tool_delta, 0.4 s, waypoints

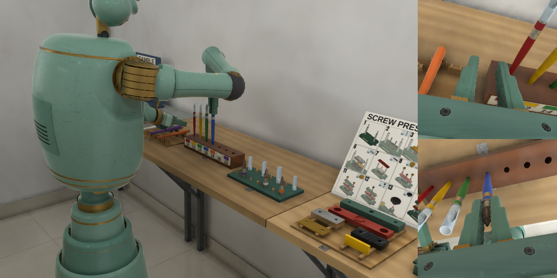R 22 454 1644, 0 100 0, 62 0 -78, 10. L -111 540 1756, 73 37 58, 62 0 -78, 23. Base. Camera 647, 0 33 94, 100 -1 0

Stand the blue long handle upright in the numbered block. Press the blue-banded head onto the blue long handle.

R500499500500500500511 L500500500500500500500 B500500500
